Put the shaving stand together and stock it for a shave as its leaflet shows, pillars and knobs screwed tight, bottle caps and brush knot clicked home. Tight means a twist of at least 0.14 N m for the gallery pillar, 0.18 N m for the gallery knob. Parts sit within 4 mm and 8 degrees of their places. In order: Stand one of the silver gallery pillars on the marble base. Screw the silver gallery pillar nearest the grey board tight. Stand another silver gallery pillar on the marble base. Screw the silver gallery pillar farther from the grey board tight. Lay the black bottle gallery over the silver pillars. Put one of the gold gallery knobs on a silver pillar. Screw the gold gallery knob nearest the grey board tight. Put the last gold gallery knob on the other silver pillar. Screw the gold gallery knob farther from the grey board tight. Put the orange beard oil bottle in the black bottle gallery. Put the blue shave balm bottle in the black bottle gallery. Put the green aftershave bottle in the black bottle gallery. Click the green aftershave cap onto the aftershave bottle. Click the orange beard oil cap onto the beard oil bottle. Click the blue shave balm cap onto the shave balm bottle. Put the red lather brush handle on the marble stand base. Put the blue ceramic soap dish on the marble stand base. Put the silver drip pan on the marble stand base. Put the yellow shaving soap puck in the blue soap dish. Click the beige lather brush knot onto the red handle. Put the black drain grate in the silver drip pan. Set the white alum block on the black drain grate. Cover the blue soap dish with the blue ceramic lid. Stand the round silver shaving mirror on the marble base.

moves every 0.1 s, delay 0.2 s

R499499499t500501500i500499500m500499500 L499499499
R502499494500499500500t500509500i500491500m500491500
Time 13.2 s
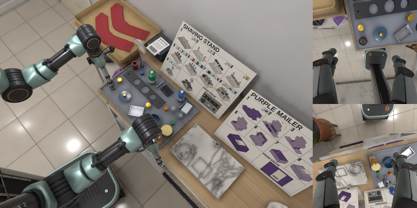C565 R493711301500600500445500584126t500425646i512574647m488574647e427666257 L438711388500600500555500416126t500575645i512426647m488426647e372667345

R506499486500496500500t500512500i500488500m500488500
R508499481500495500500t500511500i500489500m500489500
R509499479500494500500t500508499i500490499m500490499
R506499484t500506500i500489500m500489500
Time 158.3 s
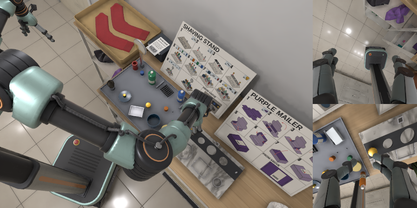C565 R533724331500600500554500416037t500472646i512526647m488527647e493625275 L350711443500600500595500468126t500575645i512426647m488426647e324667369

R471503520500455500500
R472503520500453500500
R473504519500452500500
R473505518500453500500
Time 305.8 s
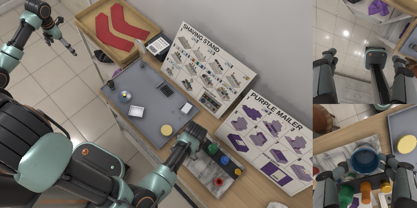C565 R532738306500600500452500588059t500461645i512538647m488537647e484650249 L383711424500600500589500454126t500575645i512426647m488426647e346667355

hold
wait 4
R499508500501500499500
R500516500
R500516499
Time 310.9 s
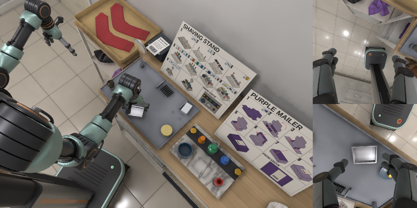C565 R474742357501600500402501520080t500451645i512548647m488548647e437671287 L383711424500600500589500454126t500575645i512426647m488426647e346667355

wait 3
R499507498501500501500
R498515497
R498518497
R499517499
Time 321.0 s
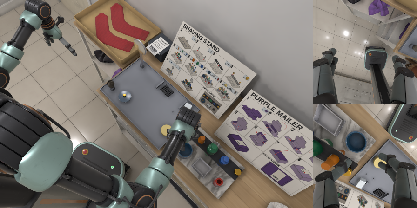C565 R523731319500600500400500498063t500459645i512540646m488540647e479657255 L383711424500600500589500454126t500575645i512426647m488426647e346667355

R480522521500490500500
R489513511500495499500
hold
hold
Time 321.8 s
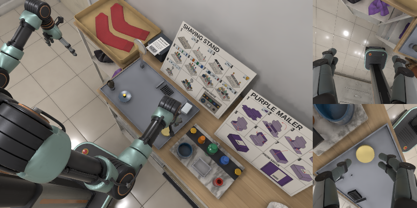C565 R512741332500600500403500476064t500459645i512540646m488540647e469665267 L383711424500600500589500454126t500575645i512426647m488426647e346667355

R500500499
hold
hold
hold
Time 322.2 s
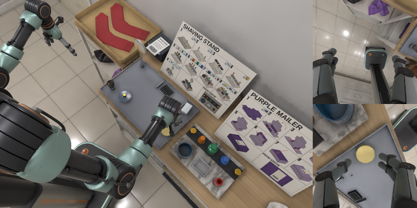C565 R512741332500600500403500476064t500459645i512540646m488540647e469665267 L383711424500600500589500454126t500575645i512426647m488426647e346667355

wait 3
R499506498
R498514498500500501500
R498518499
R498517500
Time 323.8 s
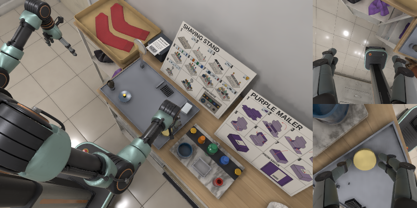C565 R512750331499600500403499476061t500461645i512539646m488539647e468665270 L383711424500600500589500454126t500575645i512426647m488426647e346667355

Rt500505500i500495500m500495500
Rt500505500i500495500m500495500
Rt500501500i500495500m500494500
Rt500505499i500497500m500496499
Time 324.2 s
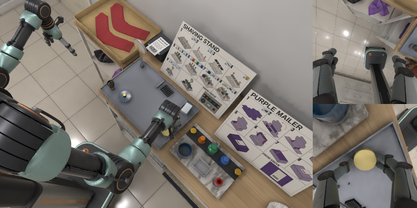C565 R512750331499600500403499476049t500466646i512533647m488532647e468665270 L383711424500600500589500454126t500575645i512426647m488426647e346667355

Rt500516496i500489498m500489497
Rt500526492i500482496m500482495
R500497499t500528490i500479494m500479494
R500487499500501500500t500528490i500478494m500478494
R502475496500502500500
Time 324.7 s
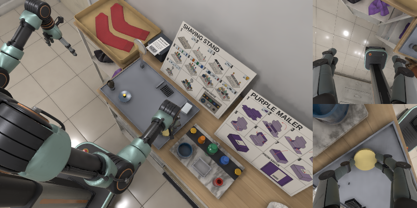C565 R512750331499600500403499476045t500469645i512532647m488531647e468665270 L383711424500600500589500454126t500575645i512426647m488426647e346667355

R507467489500505500500t500527491
R514464480500507500500
R523469470500510500500
R531476462500512500500
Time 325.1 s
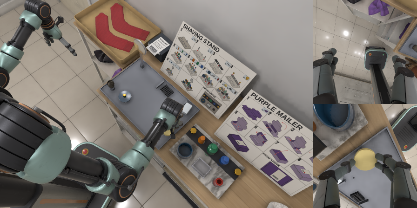C565 R515738327500600500402500482045t500469645i512532647m488531647e473662262 L383711424500600500589500454126t500575645i512426647m488426647e346667355

R534486458500512500500
R532495460500510500500
R524504469500507500500
R514508481500504500500
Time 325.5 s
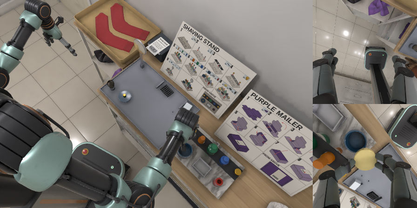C565 R529731311500600500400500498045t500469645i512532647m488531647e485650248 L383711424500600500589500454126t500575645i512426647m488426647e346667355

R505506491
hold
hold
hold
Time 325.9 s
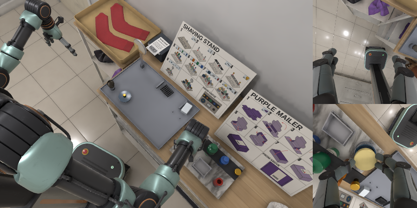C565 R533734306499600500400499502045t500469645i512532647m488531647e486648247 L383711424500600500589500454126t500575645i512426647m488426647e346667355

hold
hold
R498499500
hold
hold
R498498500
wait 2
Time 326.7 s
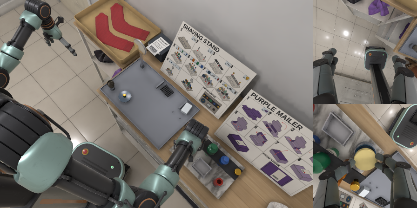C565 R533734306500600500400500502045t500469645i512532647m488531647e486648247 L383711424500600500589500454126t500575645i512426647m488426647e346667355

hold
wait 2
R499505500
R499511500499500501500
R499511500
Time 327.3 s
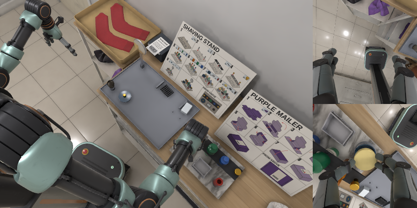C565 R533735306500600500400500502045t500469645i512532647m488531647e486649248 L383711424500600500589500454126t500575645i512426647m488426647e346667355

R500507500
R499506500500500499500
R499505499
R498505499
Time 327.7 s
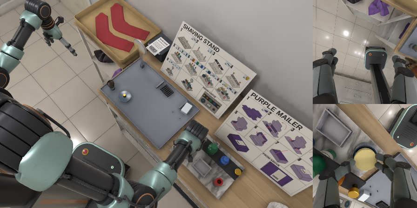C565 R533740306499600499400499502045t500469645i512532647m488531647e484652251 L383711424500600500589500454126t500575645i512426647m488426647e346667355

R498505500
R499503500
hold
hold
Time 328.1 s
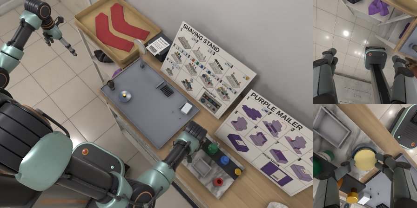C565 R533742306499600499400499502045t500469645i512532647m488531647e483653252 L383711424500600500589500454126t500575645i512426647m488426647e346667355

Rt500514497i500488498m500489498
Rt500499500i500499500m500499500
Rt500499500i500501500m500501500
Rt500498500i500503500m500503500
Rt500499500i500503500m500503500
hold
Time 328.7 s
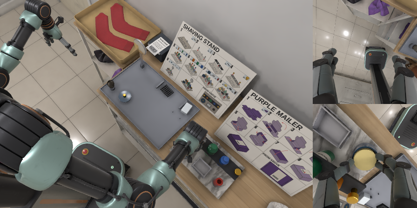C565 R533742306499600499400499502050t500466645i512533647m488532647e483653252 L383711424500600500589500454126t500575645i512426647m488426647e346667355

R497494501t500503500i500497500m500497500
R495483504t500509499i500492499m500492499
R488476514500499500500t500516497i500487498m500487498
R478477529500497500500t500516496i500487497m500487497
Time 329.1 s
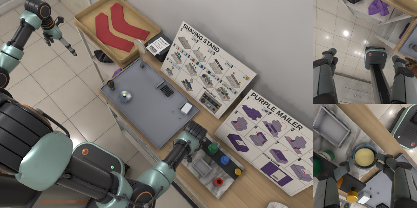C565 R532739307499600499400499502046t500469645i512532647m488531646e484652251 L383711424500600500589500454126t500575645i512426647m488426647e346667355

R468482543500496500500t500494501i500503501m500504501
R463488551500496500500
R461494553500495500500
R460498555501494500500
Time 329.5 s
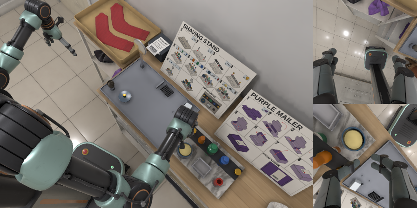C565 R521732323499600499400499497037t500473645i512527646m488527646e478658258 L383711424500600500589500454126t500575645i512426647m488426647e346667355

R461501554501494500500i500502500
R460503554501495499500
R465504547500496499500
R472504537
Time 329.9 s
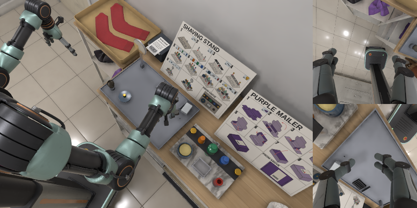C565 R504732346500600500401500489045t500468645i512531647m488530647e464667278 L383711424500600500589500454126t500575645i512426647m488426647e346667355

R482502524500499500500
R491500511
R498499501
hold
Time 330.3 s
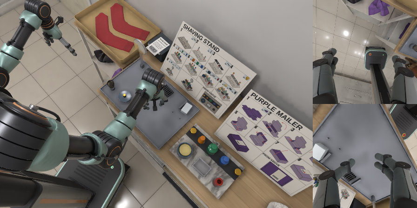C565 R496734358500600499401500486046t500468645i512531647m488531647e456668289 L383711424500600500589500454126t500575645i512426647m488426647e346667355

hold
hold
hold
R500500499
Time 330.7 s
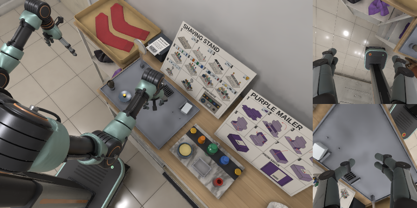C565 R496734357500600500401500487046t500468645i512531647m488531647e457668289 L383711424500600500589500454126t500575645i512426647m488426647e346667355

hold
hold
R500499499
hold
B500500501
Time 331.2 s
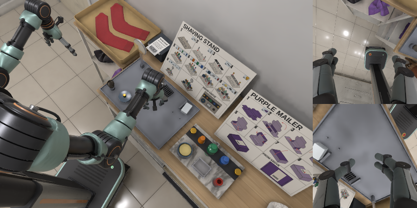C565 R496734357500600500401500487046t500468645i512531647m488531647e457668288 L383711424500600500589500454126t500575645i512426647m488426647e346667355

B497502510
B491504526
B485507543
B481508557
B478510564
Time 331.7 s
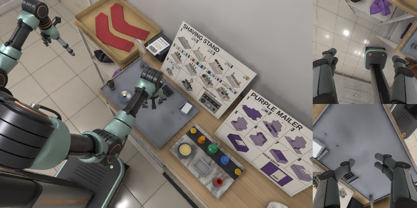C565 R492735362499600500402499482046t500468645i512531647m488531647e454668292 L375711423499600500591500458126t500575645i512426647m488426647e339667350

B478510565
B479509562
B484507551
B489505534
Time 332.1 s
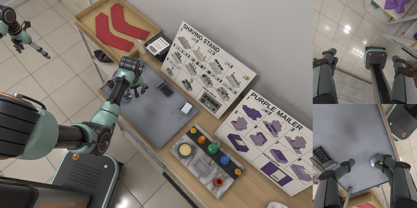C565 R467734375500600500407500464046t500468645i512531647m488531647e444668300 L341711413500600500597500475126t500575645i512426647m488426647e320667336

B495502516
hold
hold
hold
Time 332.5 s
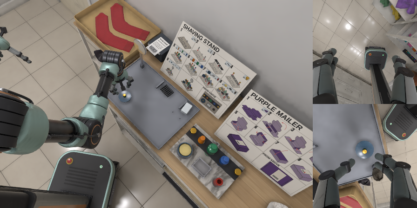C565 R456734380500600500410500456046t500468645i512531647m488531647e441668302 L327711407500600500599500484126t500575645i512426647m488426647e315667330

hold
hold
hold
hold
